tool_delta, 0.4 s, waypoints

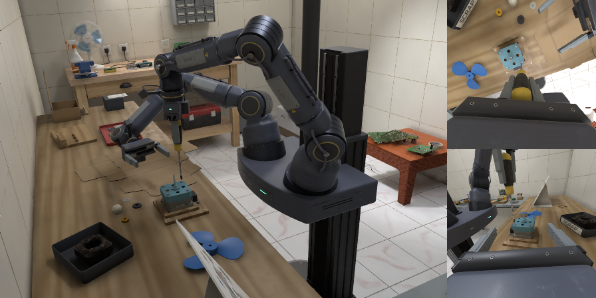R -273 509 1183, 62 7 -78, -78 0 -63, 110. L -165 406 1099, 0 100 0, 4 0 100, 29. Base. Camera 640, -2 38 92, 100 5 0

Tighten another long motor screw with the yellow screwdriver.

L500502501500500389471 B500500500
